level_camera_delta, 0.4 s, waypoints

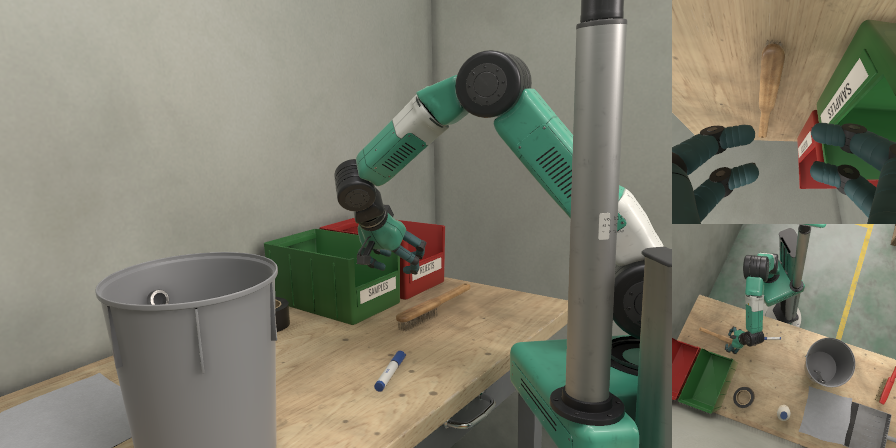R 115 343 1171, 35 77 53, -83 0 56, 44, tips 18 -30 131, 18 30 131, -18 30 131, -18 -30 131. Camera 488, -1 21 98, 100 6 0

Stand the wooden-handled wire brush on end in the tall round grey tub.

R529587512498522502499t500500500i500499500m500500500r500501500
